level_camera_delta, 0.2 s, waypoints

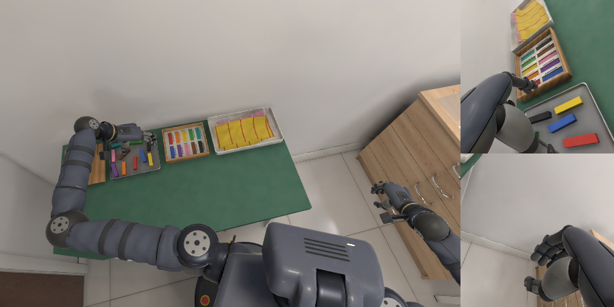R 552 813 268, 1 99 17, 5 -17 98, 25, tips 15 27 125, 21 67 125, 4 67 125, -12 67 121, -28 69 109. L -333 837 473, -3 100 7, -90 0 -43, 96, tips 15 11 123, 23 -106 124, 6 -106 125, -10 -40 66, -21 -39 60. Base. Camera 924, 3 88 47, 100 -3 0

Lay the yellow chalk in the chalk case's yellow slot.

R500500500500500500501t500499499i500500500m500500500r500500500l500500500 L500501499t500495500i500503500m500504500r500500500l500500500 B500500500
